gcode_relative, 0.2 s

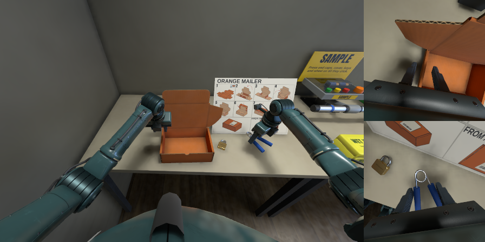R 541 -393 72, 12 6 -99, 48 -88 0, 57. L 577 62 130, 34 0 -94, -3 -100 -1, 40. Base. Head -4 43. Camera 112 -6 610, 73 -5 -68, -7 -100 0

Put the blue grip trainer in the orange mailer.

T1 G91 G1 X0.1 Y-0.3 Z1.1 A0.0 B0.0 C0.0 S54.8
